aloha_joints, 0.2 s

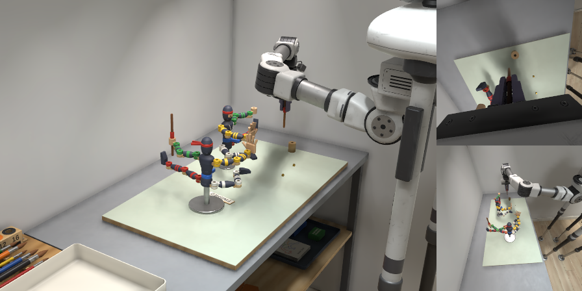R joints -9 98 90 78 82 91 13, 756 -306 193, 0 -1 -100, -99 -13 1, 12. Torso joints 673. Base. Camera -317 1373 866, 59 -71 -38, -77 -64 1
[-0.155, 1.710, 1.575, 1.365, 1.427, 1.589, 0.227, 0.11, 0.673, 0.000, 0.000, 0.000]

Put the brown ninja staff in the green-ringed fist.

[-0.179, 1.741, 1.531, 1.301, 1.404, 1.649, 0.631, 0.00, 0.673, 0.000, 0.000, 0.000]
